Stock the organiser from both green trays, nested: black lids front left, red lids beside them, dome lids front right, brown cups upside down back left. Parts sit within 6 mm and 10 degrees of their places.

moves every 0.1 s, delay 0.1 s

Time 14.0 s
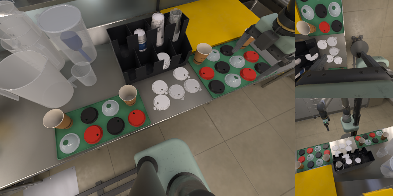C567 R583586318500600500536500407110e549519234 E568566

hold
B500500503
B501500510
B503500519
B504500528
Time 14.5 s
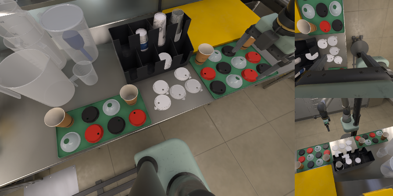C567 R583586318500600500536500407110e549519234 E568566

B505500538
B506500547
B507499554
B508499560
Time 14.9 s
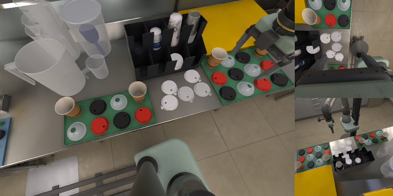C567 R583586318500600500536500407110e549519234 E568566

B509499566
B510498572
B511497575
B511496578
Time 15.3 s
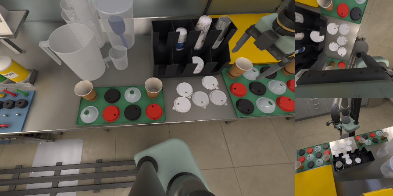C567 R583586318500600500536500407110e549519234 E568566

B510496579
B510495580
B510494579
B510494577
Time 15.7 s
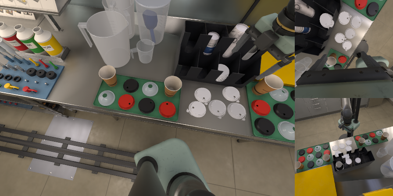C567 R583586318500600500536500407110e550519234 E568566

B508494573
B507494569
B507495564
B505495557
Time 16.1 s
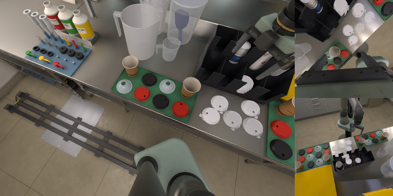C567 R583586318500600500536500407110e550519234 E568566

B504495550
B504496543
B503496534
B501497525
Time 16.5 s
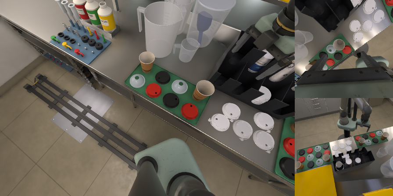C567 R583586318500600500536500407110e549519234 E568566

B501498515
B501500506
hold
hold
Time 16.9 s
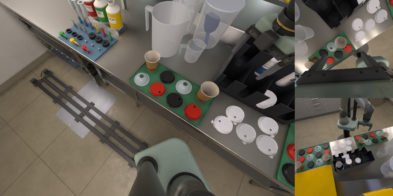C567 R583586318500600500536500407110e549519234 E568566

hold
hold
E492499
E469496
E436492
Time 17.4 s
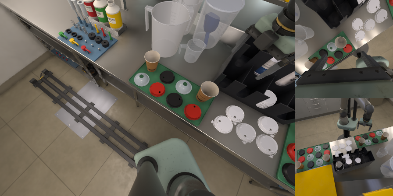C567 R583586318500600500537500407110e549519234 E567566

E403488
E381485
E374484
E383485
